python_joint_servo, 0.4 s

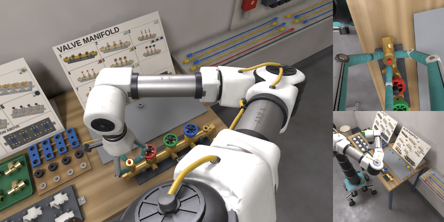R joints 55 58 -73 128 -114 92 -78, 328 -176 98, 2 -1 -100, 83 -56 3, 25, tips 0 -17 199, 17 11 199, -17 12 199. Torso joints 511. Base. Camera 10 -193 769, 55 -20 -81, -38 -92 -3
arm.servo_j([0.966, 1.004, -1.268, 2.238, -1.983, 1.599, -1.370])
arm.gripper.move(0.025)
arm.move_thumb(0.000, -0.017, 0.199)
arm.move_index(0.017, 0.011, 0.199)
arm.move_middle(-0.017, 0.012, 0.199)
torso.move(0.511)
base.move(0.000, 0.000, 0.000)

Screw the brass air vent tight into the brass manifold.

arm.servo_j([0.868, 0.964, -1.146, 2.214, -1.995, 1.683, -0.357])
arm.gripper.move(0.010)
arm.move_thumb(0.000, -0.005, 0.195)
arm.move_index(-0.006, 0.002, 0.190)
arm.move_middle(0.006, -0.001, 0.190)
